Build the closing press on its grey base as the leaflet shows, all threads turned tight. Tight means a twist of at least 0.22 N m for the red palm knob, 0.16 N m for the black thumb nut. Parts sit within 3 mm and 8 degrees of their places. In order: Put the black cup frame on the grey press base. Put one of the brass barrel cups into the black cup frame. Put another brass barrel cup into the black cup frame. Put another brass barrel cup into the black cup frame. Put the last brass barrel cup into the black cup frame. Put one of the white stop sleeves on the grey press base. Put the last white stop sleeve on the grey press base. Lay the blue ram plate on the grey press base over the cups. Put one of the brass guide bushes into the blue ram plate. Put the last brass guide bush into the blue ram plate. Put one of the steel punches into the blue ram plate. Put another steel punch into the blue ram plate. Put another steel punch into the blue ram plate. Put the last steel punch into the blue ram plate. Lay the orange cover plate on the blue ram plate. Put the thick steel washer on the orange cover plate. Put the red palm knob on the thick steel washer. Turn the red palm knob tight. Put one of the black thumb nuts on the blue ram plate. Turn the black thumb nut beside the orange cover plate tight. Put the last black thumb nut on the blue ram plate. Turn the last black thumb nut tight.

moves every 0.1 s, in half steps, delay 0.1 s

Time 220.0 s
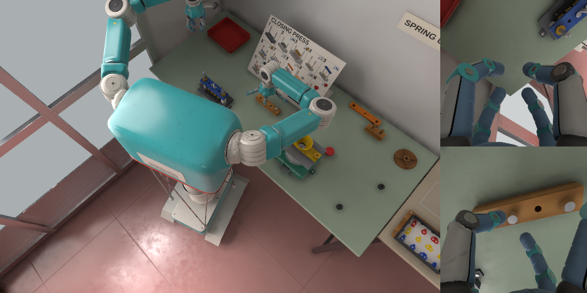C567 R540804444500600500473500404027t500480623i596500609m500520624r406500610e580738385 L462740504500600500570500429032t500523623i523500623m500478623r477500623e393699482

R499514498
hold
hold
R498498501
R499498503t500504500m500495500r498500498
Rt500505500m500494500
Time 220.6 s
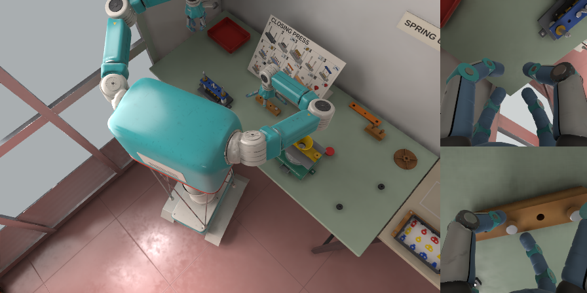C567 R540809444500600500473500404027t500480623i596500609m500520624r406500610e579740385 L462740504500600500570500429032t500523623i523500623m500478623r477500623e393699483

Rt500505500
Rt500505500m500494499
Rt500505500m500494499
Rt500505500m500494500
Rt500505500m500495500
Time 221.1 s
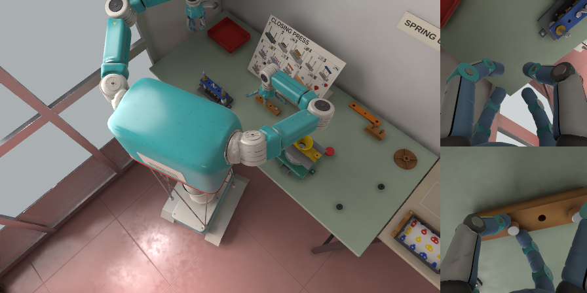C567 R540809444500600500473500404012t500487623i596500609m500512623r406500610e579740385 L462740504500600500570500429032t500523623i523500623m500478623r477500623e393699482

Rt500504497m500493496r498500498
Rt500509494i497500502m500486490r501500501
Rt500513491i495500505m500480486r504500503
R499496498i495500504m500482488r506500504
R499488498t500511494i495500504m500485491r506500504
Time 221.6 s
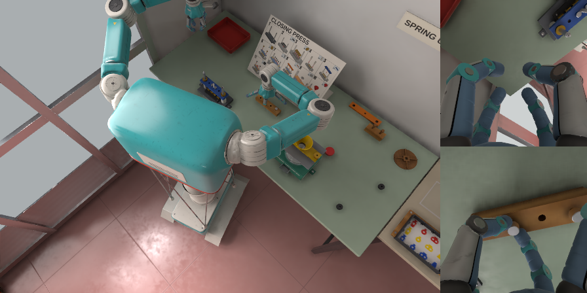C567 R540809444500600500473500404008t500489623i593500611m500510622r408500612e579740385 L462740504500600500570500429032t500523623i523500623m500478623r477500623e393699482

R499476498t500507497i495500504m500491496r506500504
R499458498t500505498i494500504m500493497r506500504
R499448498i494500504m500492496r506500503
R499462498t500506497i495500503r506500503
Ri495500503r505500503
